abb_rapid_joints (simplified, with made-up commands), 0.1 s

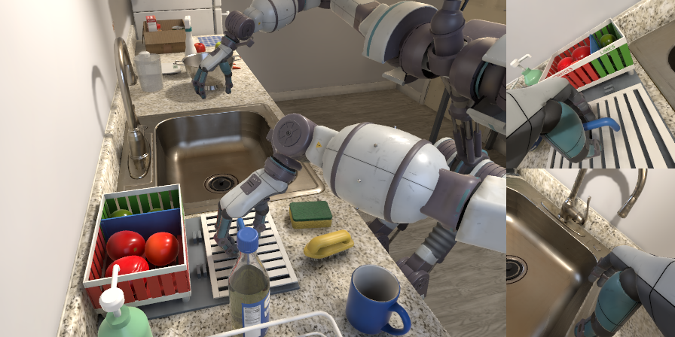R joints 69 106 -47 118 -97 44 -157, 572 -574 1006, 0 -1 -100, 100 0 0, 80, tips 21 8 154, 30 108 155, 6 108 155. L joints 114 47 -89 116 49 -79 77, 742 133 951, 1 0 -100, -100 -9 -1, 36, tips 21 -30 154, 30 -86 154, 6 -86 155. Torso joints 415. Base. Camera 933 648 1496, -32 -77 -55, -92 39 -1
T_ROB_R: MoveAbsJ [68.8,105.6,-47.4,117.6,-96.5,44.0,-157.0], v10, fine, tool0;
T_ROB_R: g_MoveTo 79.9;
T_ROB_R: Set_thumb [21.4,7.7,153.7];
T_ROB_R: Set_index [30.0,107.6,155.1];
T_ROB_R: Set_middle [5.8,108.3,154.6];
T_ROB_L: MoveAbsJ [114.1,47.4,-89.4,115.6,49.3,-79.0,77.2], v10, fine, tool0;
T_ROB_L: g_MoveTo 36.3;
T_ROB_L: Set_thumb [21.3,-29.7,153.6];
T_ROB_L: Set_index [29.6,-86.3,154.3];
T_ROB_L: Set_middle [6.0,-86.3,154.7];
Set_torso [414.5];
Set_base [0.0,0.0,0.0];

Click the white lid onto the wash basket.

T_ROB_R: g_MoveTo 80.1;
T_ROB_R: Set_thumb [21.5,8.5,153.6];
T_ROB_R: Set_index [30.0,107.2,154.8];
T_ROB_R: Set_middle [5.9,108.6,154.7];
T_ROB_L: g_MoveTo 33.7;
T_ROB_L: Set_thumb [21.4,-32.7,153.6];
T_ROB_L: Set_index [29.6,-85.3,155.3];
T_ROB_L: Set_middle [6.0,-84.3,154.7];
